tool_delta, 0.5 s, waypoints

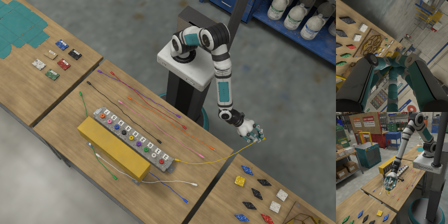R 573 1581 602, 79 48 -37, 25 -81 -53, 7, tips 0 -12 145, 10 -4 144, 7 8 144, -5 11 145, -10 -5 145. Base. Camera 1965, 5 90 42, 100 -6 0

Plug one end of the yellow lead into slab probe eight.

R469418423509489479493t500505498i496502497m496495496r503491495l508504495 B500500500
